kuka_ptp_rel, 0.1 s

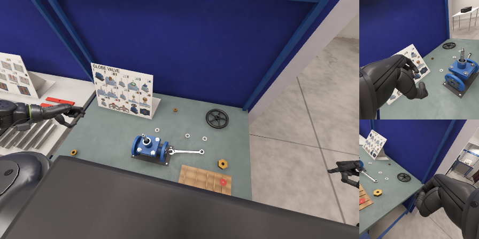R joints -48 51 51 100 111 -71 -43, 300 -478 321, 0 40 -92, 93 34 14, 0, tips 18 37 75, 14 47 107, 5 36 68, -9 33 55, -19 32 50. L joints 73 112 -107 99 155 -45 -70, 300 481 320, 0 -40 -92, -93 33 -14, 15, tips 14 -20 90, 14 -59 92, 6 -36 62, -8 -34 55, -18 -33 50. Torso joints 944. Base. Head 13 59. Camera 117 15 798, 50 11 -86, 22 -98 0

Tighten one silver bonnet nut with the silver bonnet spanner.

R: GRIP(61.2)
R: SET_thumb({thumb_x -1.1, thumb_y -16.8, thumb_z 2.9})
R: SET_index({index_x 1.7, index_y 8.1, index_z -1.6})
R: SET_middle({middle_x 0.5, middle_y 21.1, middle_z 8.6})
L: GRIP(15.0)
